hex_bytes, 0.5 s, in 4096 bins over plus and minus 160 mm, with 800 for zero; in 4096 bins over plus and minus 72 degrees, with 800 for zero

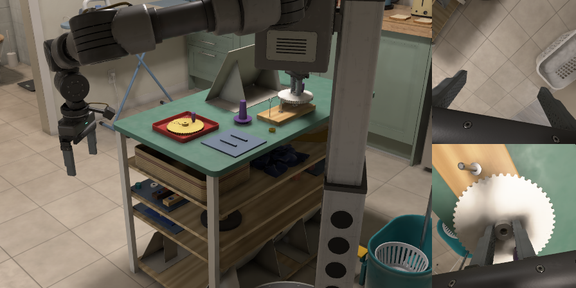R 334 756 2051, 0 100 0, -47 0 88, 27. L -354 612 1166, 0 100 0, -23 0 -97, 110. Base. Camera 846, 0 44 90, 100 1 0

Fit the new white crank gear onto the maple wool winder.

7FC807849800800800FF9800800800800800800000800800800
